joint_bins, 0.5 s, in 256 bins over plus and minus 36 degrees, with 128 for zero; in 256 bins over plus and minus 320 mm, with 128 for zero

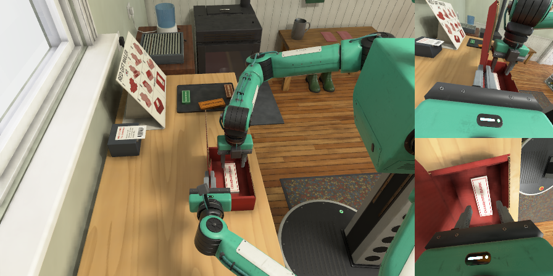R joints 75 13 -80 94 74 -97 -18, 567 39 84, 1 0 -100, -99 -12 -1, 58. L joints 47 49 -50 92 138 -55 103, 640 160 165, 8 -98 -17, -100 -8 2, 5. Torso joints 662. Base. Camera 604 674 836, 6 -71 -70, -100 -7 -1

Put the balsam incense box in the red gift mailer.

133 177 137 160 141 123 111 135 128 128 128 128 128 128 128 0 128 128 128 128
